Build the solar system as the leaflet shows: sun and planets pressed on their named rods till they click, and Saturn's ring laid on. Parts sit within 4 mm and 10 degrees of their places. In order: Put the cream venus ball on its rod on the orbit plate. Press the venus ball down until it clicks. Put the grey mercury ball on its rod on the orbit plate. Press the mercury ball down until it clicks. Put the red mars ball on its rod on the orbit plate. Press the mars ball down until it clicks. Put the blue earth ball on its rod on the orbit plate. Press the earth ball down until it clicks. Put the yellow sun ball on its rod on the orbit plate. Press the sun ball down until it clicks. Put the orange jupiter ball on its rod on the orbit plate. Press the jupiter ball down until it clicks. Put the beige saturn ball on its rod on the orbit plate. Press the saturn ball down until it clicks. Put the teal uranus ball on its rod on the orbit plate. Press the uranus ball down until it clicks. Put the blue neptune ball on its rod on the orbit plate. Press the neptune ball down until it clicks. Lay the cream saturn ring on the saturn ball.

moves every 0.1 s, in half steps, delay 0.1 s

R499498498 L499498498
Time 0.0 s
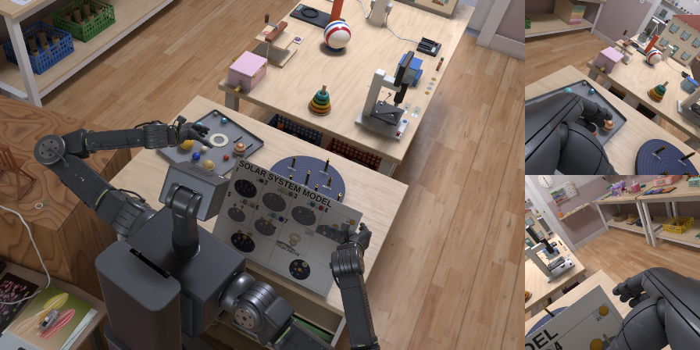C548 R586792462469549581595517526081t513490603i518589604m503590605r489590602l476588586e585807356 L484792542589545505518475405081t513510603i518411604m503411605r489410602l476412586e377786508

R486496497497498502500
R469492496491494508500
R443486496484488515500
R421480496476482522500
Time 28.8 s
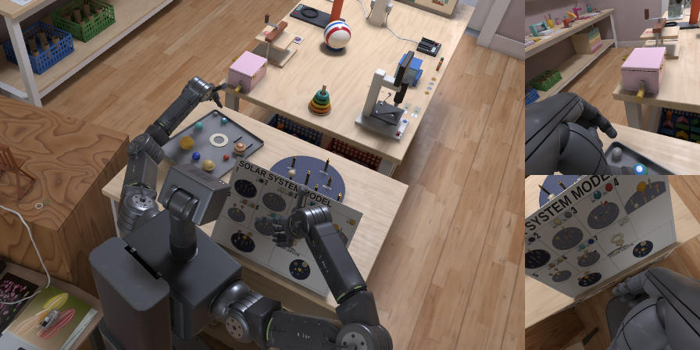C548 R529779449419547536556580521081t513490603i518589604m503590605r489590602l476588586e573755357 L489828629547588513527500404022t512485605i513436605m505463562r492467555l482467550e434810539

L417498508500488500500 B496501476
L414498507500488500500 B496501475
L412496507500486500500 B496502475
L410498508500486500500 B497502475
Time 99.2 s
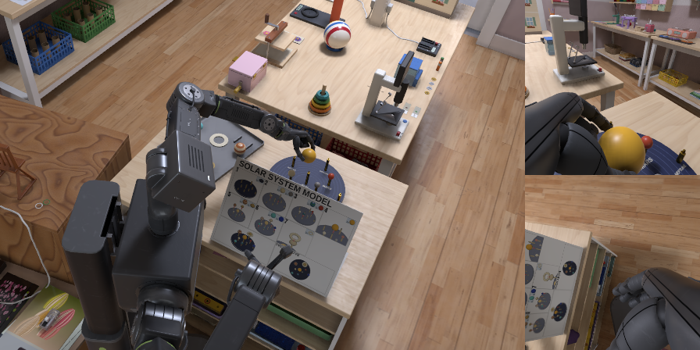C548 R520748397473547584553580472081t513490603i518589604m503590605r489590602l476588586e480722303 L571827561550572452431500428030t513489605i512432605m505462553r491464547l482465543e467763549

L508534483
L502520492
hold
hold
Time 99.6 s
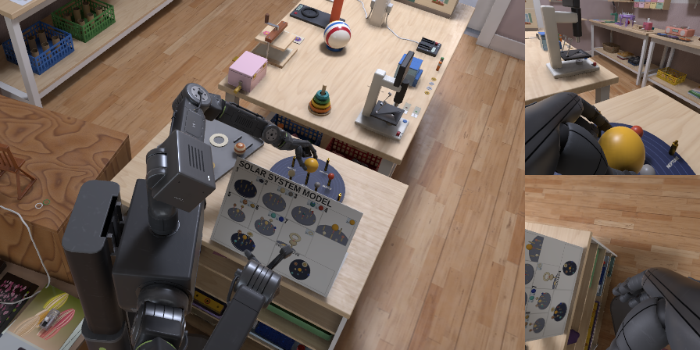C548 R520748397473547584553580472081t513490603i518589604m503590605r489590602l476588586e480722303 L572831559550572452431500428030t513489605i512432605m505462553r491464547l482465543e470764549

hold
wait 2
Lt500481496i503518497
L494498499
hold
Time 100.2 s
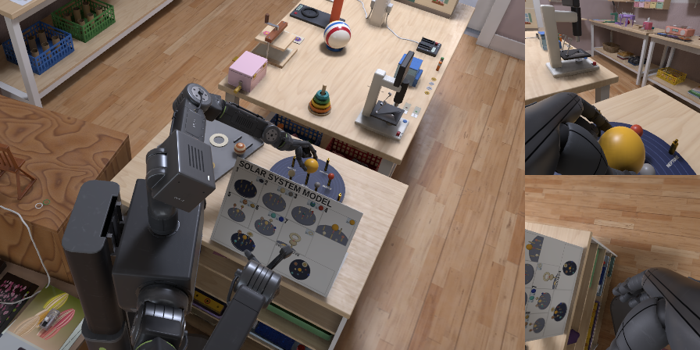C548 R520748397473547584553580472081t513490603i518589604m503590605r489590602l476588586e480722303 L572832559550572452431500428030t513489604i512431605m505462553r491464547l482465543e470764549

hold
hold
hold
hold
L497502499
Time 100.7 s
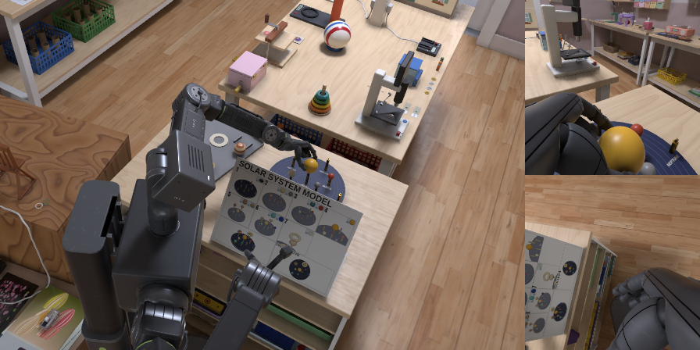C548 R520748397473547584553580472081t513490603i518589604m503590605r489590602l476588586e480722303 L572832559550572452431500428030t512489604i513431605m505462553r491464547l482465543e470764549

L497506499
L497508499
L499510498
L499508498t502481497
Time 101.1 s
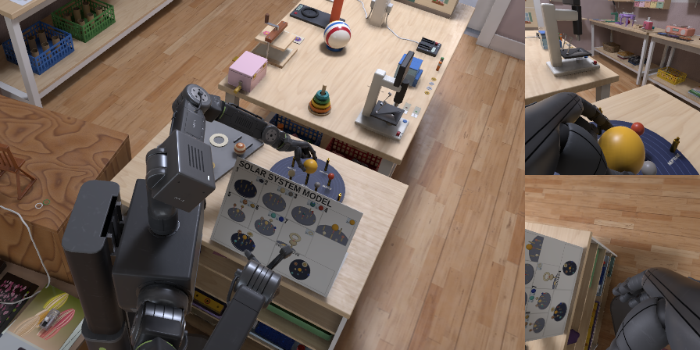C548 R520748397473547584553580472081t513490603i518589604m503590605r489590602l476588586e480722303 L572833559550572452431500428030t512489604i513431605m505462553r491464547l482465543e470765549

hold
hold
hold
hold
L497502499t504470493i503528493
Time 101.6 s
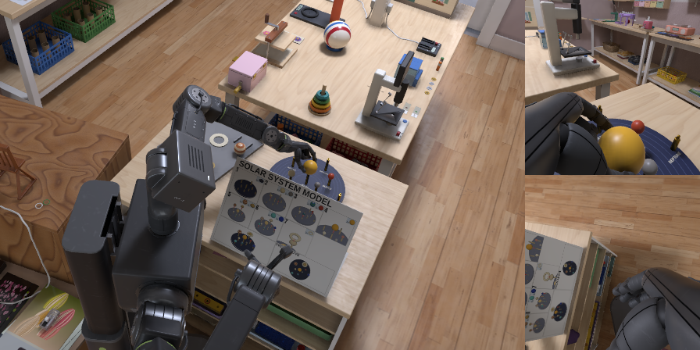C548 R520748397473547584553580472081t513490603i518589604m503590605r489590602l476588586e480722303 L572834559550572452431500428030t512489604i513432605m505462553r491464547l482465543e470766549

L499508498t505461487i504538487
L499512498t505460486i504538486
L499514498t505459485i504540485
L499518498
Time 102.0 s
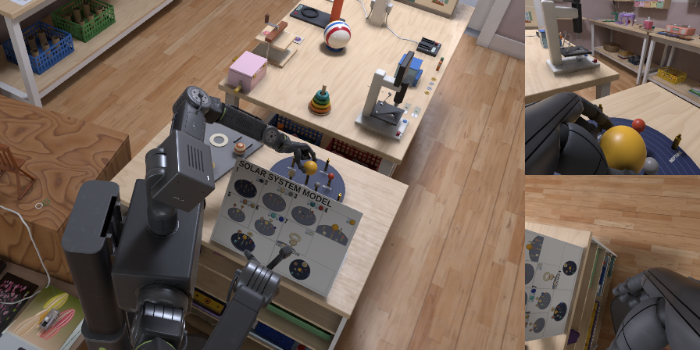C548 R519748397473547584553580472081t513490603i518589604m503590605r489590602l476588586e480722303 L572835559550572452431500428028t514488604i514432605m505462553r491464547l482465543e470767549

hold
hold
Lt499460485
L502512496
